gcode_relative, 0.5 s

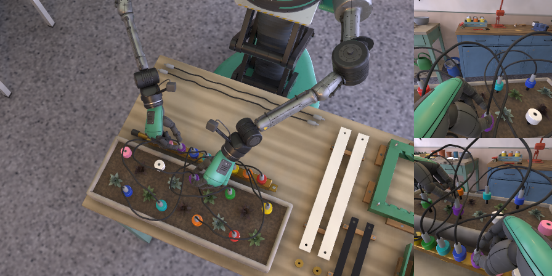R 649 -101 90, 4 60 -80, 100 1 6, 4, tips 15 33 125, 16 61 125, 6 43 74, -10 39 65, -21 40 58. L 739 10 146, 14 -61 -78, -98 -18 -4, 4, tips 15 -33 124, 15 -61 125, 7 -43 74, -10 -41 62, -22 -40 56. Base. Camera 1035 270 1413, -31 -20 -93, -40 92 -7

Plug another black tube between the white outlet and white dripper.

T1 G91 G1 X-0.8 Y-6.1 Z9.2 A0.0 B0.0 C0.0 S5.3
T1 M100 (ring) 0.1 0.9 0.4
T1 M100 (little) -0.2 -1.1 0.6
T2 G91 G1 X-2.4 Y7.5 Z10.9 A0.0 B0.0 C0.0 S5.3
T2 M100 (ring) 0.1 -0.1 2.8
T2 M100 (little) 0.0 0.1 1.1
